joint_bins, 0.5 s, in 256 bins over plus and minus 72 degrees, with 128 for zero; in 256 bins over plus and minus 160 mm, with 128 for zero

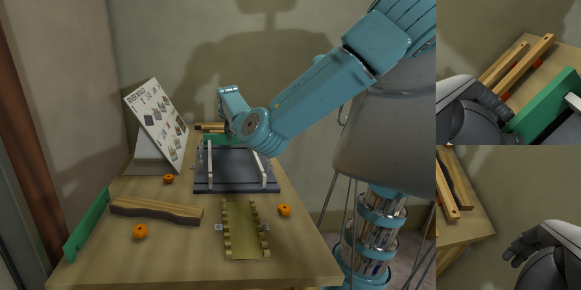R joints 32 52 -42 123 24 -86 65, 456 -275 143, 2 0 -100, 97 -26 1, 57, tips 15 11 124, 22 82 126, 4 83 126. L joints 40 17 -41 81 44 -60 -13, 538 64 68, 3 -4 -100, -68 73 -5, 6, tips 15 -37 124, 21 -58 125, 3 -57 125. Torso joints 383. Base. Camera -24 745 431, 62 -67 -41, -73 -68 2

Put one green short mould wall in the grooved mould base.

128 128 128 128 128 128 128 152 128 128 128 128 128 128 128 128 128 128 127 127 126 128 128 128 0 128 128 128 128 128 128 128 128 128 128 128 128 128
